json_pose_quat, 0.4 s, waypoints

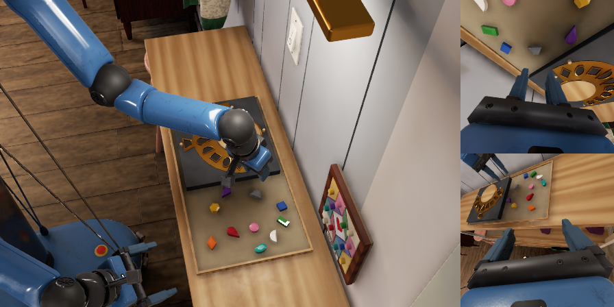R 497 -161 989, 49 65 -58, 64 -72 -28, 94. L 638 152 969, 18 25 -95, -90 43 -5, 36. Base. Camera 752 -556 1981, -15 58 -80, 97 25 0
{"right": {"position": [0.497, -0.161, 0.989], "rotation": [0.274, -0.850, -0.256, -0.370], "gripper": 0.094}, "left": {"position": [0.638, 0.152, 0.969], "rotation": [0.142, -0.529, 0.835, 0.057], "gripper": 0.036}, "base": [0.000, 0.000, 0.000]}

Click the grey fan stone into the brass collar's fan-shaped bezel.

{"left": {"position": [0.650, 0.134, 0.920], "rotation": [0.199, -0.446, 0.867, 0.102]}}
